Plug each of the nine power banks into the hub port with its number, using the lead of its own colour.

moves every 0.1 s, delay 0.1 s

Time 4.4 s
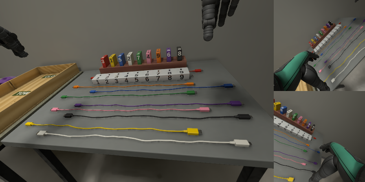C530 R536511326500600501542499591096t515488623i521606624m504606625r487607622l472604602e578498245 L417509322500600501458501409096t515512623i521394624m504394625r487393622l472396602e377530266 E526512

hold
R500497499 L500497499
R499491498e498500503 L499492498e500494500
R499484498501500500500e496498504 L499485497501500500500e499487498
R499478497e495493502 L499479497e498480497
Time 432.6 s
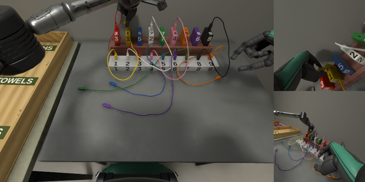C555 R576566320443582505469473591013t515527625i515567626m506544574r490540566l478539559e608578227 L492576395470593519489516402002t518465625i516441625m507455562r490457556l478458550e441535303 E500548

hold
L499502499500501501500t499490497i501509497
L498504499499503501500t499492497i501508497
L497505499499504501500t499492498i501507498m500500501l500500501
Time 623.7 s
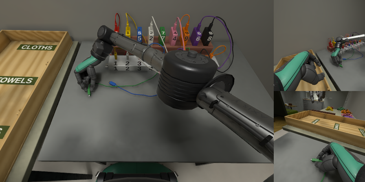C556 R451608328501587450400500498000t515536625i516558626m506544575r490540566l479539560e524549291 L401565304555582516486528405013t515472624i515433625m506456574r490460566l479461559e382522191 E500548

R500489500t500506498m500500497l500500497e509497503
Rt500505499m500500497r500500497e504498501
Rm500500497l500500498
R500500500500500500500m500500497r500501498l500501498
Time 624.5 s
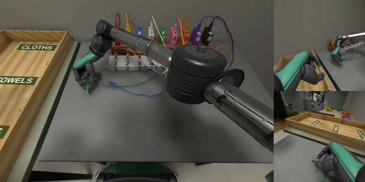C556 R451602328501587450400500498000t516536625i516557626m507544567r490541560l479540554e530547294 L401565304555582516486528405013t515472624i515433625m506456574r490460566l479461559e382522191 E500548

R525467509510502501500r500501498
R538468512514502502500t501508497i501492497m500501499
R543473514516502502500
R545476514518502502500t501510497i501490497m500501498r499501498l500500499
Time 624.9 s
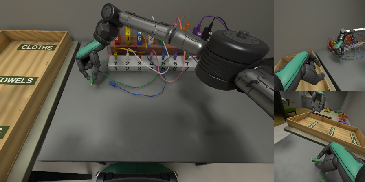C556 R462590333499594465400499500000t516536625i516557625m507545565r490542558l478541553e555542300 L401565304555582516486528405013t515472624i515433625m506456574r490460566l479461559e382522191 E500548

R545477514518502502500t501512496i501489496e556484497
R545477515518502502500t501513496i502488496e552483493
R545478515518501501500t501515495i502486495m500500499e548485489
R545479515517501501500t502516494i503485494l500501499e546489486
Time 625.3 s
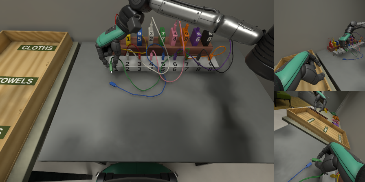C555 R481581340496600491400496503000t516536624i516556625m507545564r490543556l478541552e578537297 L401565304555582516486528405013t515472624i515433625m506456574r490460566l479461559e382523191 E500548

R545478516517502502500e544490483
R545479516518502502500
R545478516518502502500
R543480519518502502500
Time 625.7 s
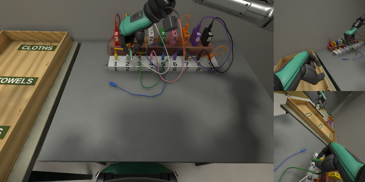C555 R500572347494598518400493504000t516537624i517556625m507545563r490543556l478542551e595534288 L401565304555582516486528405013t515472624i515433625m506456574r490460566l479461559e382523191 E500548

R541482523518502502500
R538484529518502501500t501513496i501487495
R535487535517502501500t501509497i500492497r500501499e515498487
R529490540517502501500t500507498i500494498
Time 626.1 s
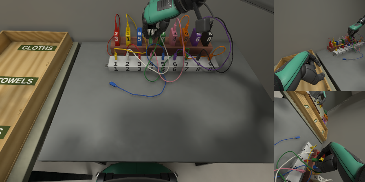C555 R515565357492591540401490505000t516537624i517556625m507545563r490543556l478542551e603534282 L401565304555582516486528405013t515472624i515433625m506456574r490460566l479461559e381523191 E500548

R524493544516502502500t501508498m500500501r500500501l501499501
R519496547515502502500i501492498
R516498549514502501500t501510497i502490497
R514504548513502501500t501511497i502488496m500500499r500500499
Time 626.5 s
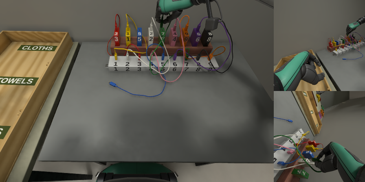C555 R526561375492580560401486505000t516537625i516557626m507545564r490543557l478541551e604535282 L401566304555582516486528405013t515472624i515433625m506456574r490460566l479461559e381523191 E500548

R512511544513502501500t501513496i502487495l500500499e485512511
R509522533510501501500t501514495i502486494e487515507
R505530521507501500500t501516494i503485494e490517504
R502528510e494515500
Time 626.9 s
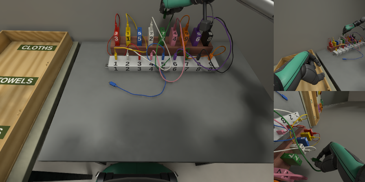C555 R532567394493568573401484505000t516537625i516556625m507545563r490543556l478541551e597542286 L401565304555582516486528405013t515472624i515433625m506456574r490460566l479461559e382522191 E500548

R500522502502500500500t501511496i502489496e498511499
R500511500t500507498i501493498
R500505499t500507498i500493498m500500501l501500501
Rr500500501
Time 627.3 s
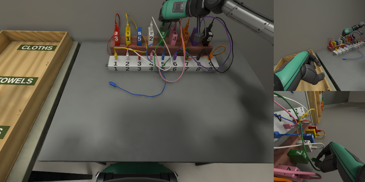C555 R532574396493566575401484505000t516536625i517557626m507545563r490543556l478541551e596545286 L401565304555582516486528405013t515472624i515433625m506456574r490460566l479461559e382522191 E500548

hold
hold
R500503498503500499500
R500505497507499498500
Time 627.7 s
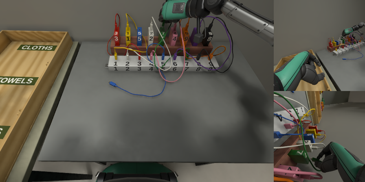C555 R532574396493565576401485504000t516536625i516557626m507545564r490543557l479541552e597545285 L401565304555582516486528405013t515472624i515433625m506456574r490460566l479461559e382522191 E500548

R500507496508498497500
R501506496508498497500
R500503498505499498500t499507498m500499501r500500501l500500501
R500501499502500499500
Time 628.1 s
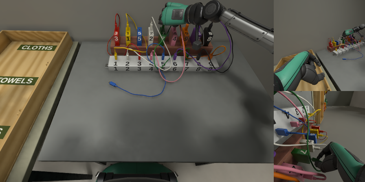C555 R532577395494557582401488501000t516536625i516557626m507545564r490543557l479541552e598548283 L401565304555582516486528405013t515472624i515433625m506456574r490460566l479461559e382522191 E500548

hold
hold
hold
R500500499
R500499498
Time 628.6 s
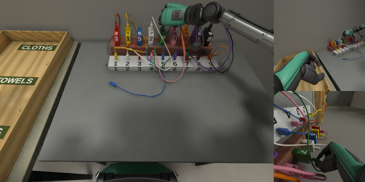C555 R532577395494557582401489501000t515536625i516557626m507544564r490543558l478541553e599548283 L401565304555582516486528405013t515472624i515433625m506456574r490460566l479461559e382522191 E500548

hold
hold
hold
R500501500
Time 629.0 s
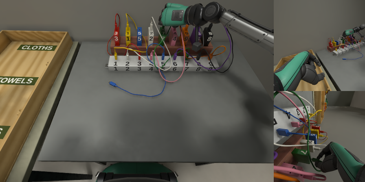C555 R532576394494557582401489501000t515536625i516557626m507544565r490543558l478541553e599548283 L401565304555582516486528405013t515472624i515433625m506456574r490460566l479461559e382522191 E500548

hold
R500502500
R500503500
R500504500
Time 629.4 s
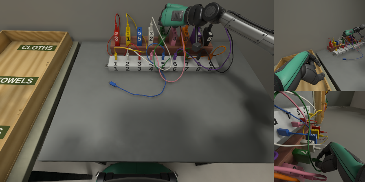C555 R532577394494557582401489501000t515536625i516557626m507544565r490543558l478541553e599548283 L401565304555582516486528405013t515472624i515433625m506456574r490460566l479461559e382522191 E500548

R501505500t502508498i502491497
Rt503509497i502490496m500501499r500500499l500500499
Rt503511497i502488496r500500498
R500503500t503512496i502487495
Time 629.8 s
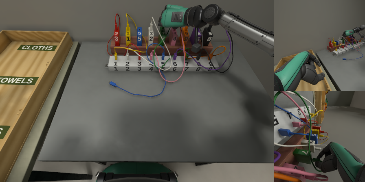C555 R532578394494557582401488501000t514537624i516557625m507545564r490542558l478541552e599548283 L401565304555582516486528405013t515472624i515433625m506456574r490460566l479461559e382522191 E500548

Rt503513496i502486495m500500499r500501499
R500503500499500500500t504514495i503485494
R501502501494500499500l500500499
R500501502489499499500
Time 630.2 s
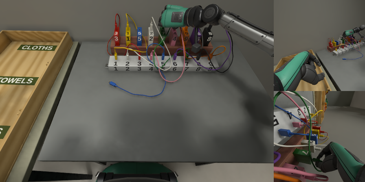C555 R532578394494557582401488501000t514537624i516557626m507545563r490543556l478541552e599548283 L401565304555582516486528405013t515472624i515433625m506456574r490460566l479461559e382522191 E500548

R500501502486499498500t504513496
R500501502486499498500
R501501502486499499500
R501501502486498499500
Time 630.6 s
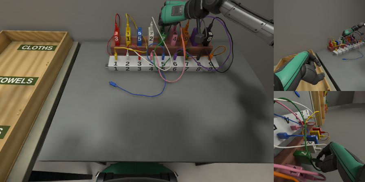C555 R532577395494571570400491502000t514537624i517557626m507545563r490543556l478541551e595545287 L401565304555582516486528405013t515472624i515433625m506456574r490460566l479461559e382522191 E500548

R501501502486498498500
R500499502487499498500
R500500501491500499500
hold
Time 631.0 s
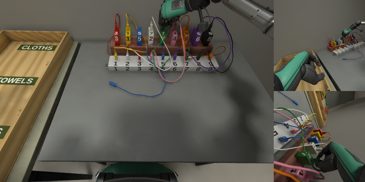C555 R532578394494583555400492501000t515537624i517556625m507545563r490543556l478541551e587541292 L401565304555582516486528405013t515472624i515433625m506456574r490460566l479461559e382522191 E500548

hold
hold
Rt504514495
hold
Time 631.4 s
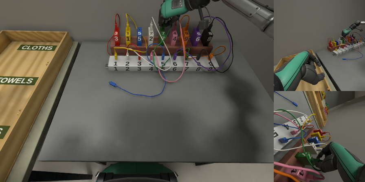C555 R532578394494584554400492501000t516537624i517556625m507545563r490543556l478541551e587541292 L401565304555582516486528405013t515472624i515433625m506456574r490460566l479461559e382522191 E500548

hold
hold
hold
hold
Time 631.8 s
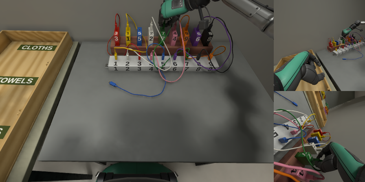C555 R532578394494584554400492501000t517537624i517556625m507545563r490543556l478541551e587541292 L401565304555582516486528405013t515472624i515433625m506456574r490460566l479461559e382522191 E500548

R500500500
hold
hold
R500502500500500498500t504517494i502483493
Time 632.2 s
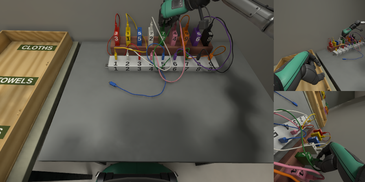C555 R532578394494584554400492501000t516537624i517556625m507545563r490543556l478541551e587541292 L401565304555582516486528405013t515472624i515433625m506456574r490460566l479461559e382522191 E500548

R500503501500501497500t504523491i503478490
R500505501500502496500t504523490i503477489
R500506501500502496500t504524490
R501506501499501497500
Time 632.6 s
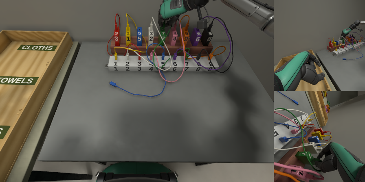C555 R532578395499584555400496503000t516537624i516556625m507545563r490543556l478541551e587541293 L401565304555582516486528405013t515472624i515433625m506456574r490460566l479461559e382522191 E500548

hold
hold
hold
R501507500t505529487i505471485
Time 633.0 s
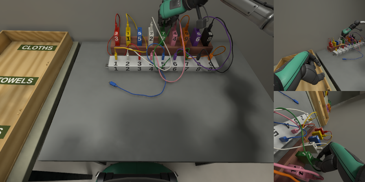C555 R532578395500584554400498504000t516537624i516556625m507545563r490543556l478541551e586540293 L401565304555582516486528405013t515472624i515433625m506456574r490460566l479461559e382522191 E500548

R502509500500499499500t506530486i506470484e500499500
R503511500
R503512501
R503513501499499499500
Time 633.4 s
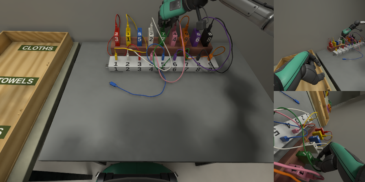C555 R533579395500583555400498503000t516538624i516556625m507545563r490543556l478541551e587540294 L401566304555582516486528405013t515472624i515433625m506456574r490460566l479461559e382523192 E500548

R503514501
hold
R503513501t503531485
hold
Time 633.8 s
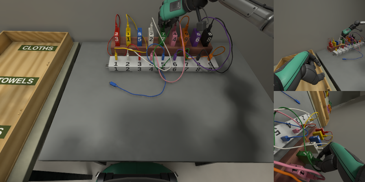C555 R533579395499583556400498502000t515538624i516556625m507545563r490543556l478541551e587540294 L401566304555582516486528405013t515472624i515433625m506456574r490460566l479461559e382523192 E500548

hold
hold
R504514502
R504516502
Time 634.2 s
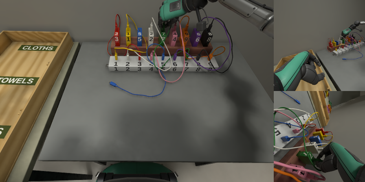C555 R533580395499583555400498502000t513538624i516556625m507545563r490543556l478541551e587540294 L401566304555582516486528405013t515472624i515433625m506456574r490460566l479461559e382523192 E500548

R504518501498501498500
R505519501
hold
R505517502498500499500
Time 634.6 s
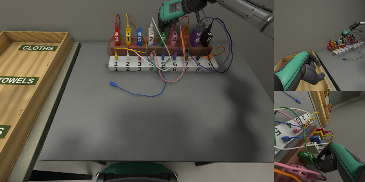C555 R533580395500583556400498503000t511540623i516558625m507545563r490543556l478541551e587540294 L401566304555582516486528405013t515472624i515433625m506456574r490460566l479461559e382523192 E500548

hold
hold
R505517502t509529485i507467482
R505517501
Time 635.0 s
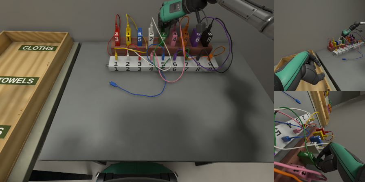C555 R533581395500583556400498503000t510541623i516558626m507545563r490543556l478541551e587541294 L401566304555582516486528405013t515472624i515433625m506456574r490460566l479461559e382523192 E500548

R506517501
R506517501
hold
hold
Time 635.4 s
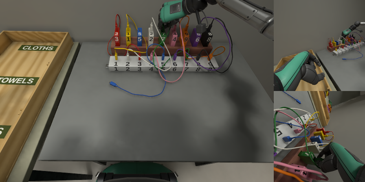C555 R533581395500583556400498503000t511543622i515560626m507545563r490543556l478541551e587541293 L401566304555582516486528405013t515472624i515433625m506456574r490460566l479461559e382523192 E500548

R504510501t508527487
R502506501t507518492i505473488m500500502r500499501l501500501
R501503501t505500499i502491496m499499504r500499504l501499503
R501501500t504488502i500504499m499497508r500498505l501498507
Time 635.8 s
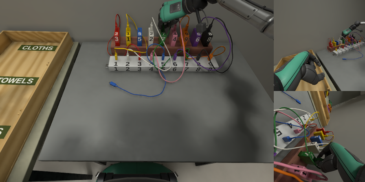C555 R533581394500584555400498503000t511542622i516560626m507545564r490543557l478541551e587541293 L401566304555582516486528405013t515472624i515433625m506456574r490460566l479461559e382523192 E500548

R501501500t504487502i499506499m500499508r500498508l500499505
R500499499t503488502i499508500m500500506
R500494493t501494501i499504501m500501503r500499503l500500502
R500489487t500497501m500500502r500500502
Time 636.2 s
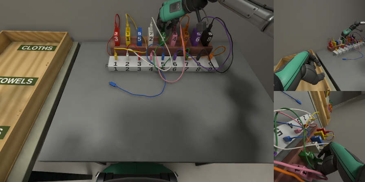C555 R533580393501584554400499503012t516527624i515566625m506543573r490540565l478540557e588540292 L401565304555582516486528405013t515472624i515433625m506456574r490460566l479461559e382522191 E500548

R500484482i500499500r500500501
R500481480t499500500l501500501
R500478480t500502500i500499500
R500477481e516487491
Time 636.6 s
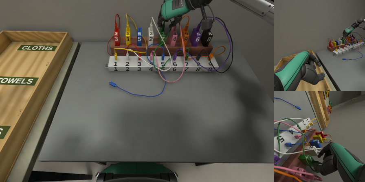C555 R533573385501584554400499503012t515527625i515566625m507543574r490540566l479539559e596537288 L401565304555582516486528405013t515472624i515433625m506456574r490460566l479461559e381523191 E500548

R500479485l500500501
R500482489
R500490493
hold
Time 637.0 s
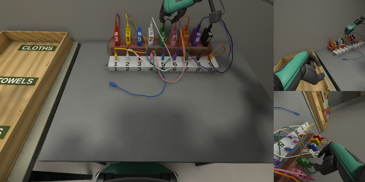C555 R533565381501584555400499503011t515528625i515566626m507543574r490540566l479539560e599534286 L401565304555582516486528405013t515472624i515433625m506456574r490460566l479461559e382523191 E500548

hold
hold
R500493497t500499500i500501500 L505501505500500503500i500501500
R500486492499501501500 L511502513501501506500t501491498i501508498m500500499r500500499
